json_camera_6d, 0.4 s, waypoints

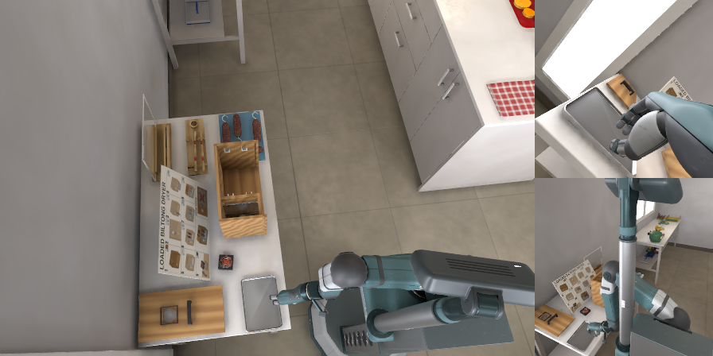R 51 476 1519, -30 32 90, -95 1 -32, 20, tips 15 30 124, 21 65 125, 4 64 125. Base. Camera 2426, 1 -40 -92
{"arm": {"position": [0.051, 0.476, 1.519], "rotation": [0.117, 0.946, -0.302, -0.947, 0.015, -0.320], "gripper": 0.020, "thumb": [0.015, 0.030, 0.124], "index": [0.021, 0.065, 0.125], "middle": [0.004, 0.064, 0.125]}, "base": [0.000, 0.000, 0.000]}

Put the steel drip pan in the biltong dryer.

{"arm": {"position": [0.047, 0.494, 1.563], "rotation": [0.117, 0.946, -0.303, -0.947, 0.014, -0.320], "gripper": 0.013, "thumb": [0.015, 0.034, 0.124], "index": [0.021, 0.063, 0.125], "middle": [0.004, 0.060, 0.125]}, "base": [0.000, 0.000, 0.000]}
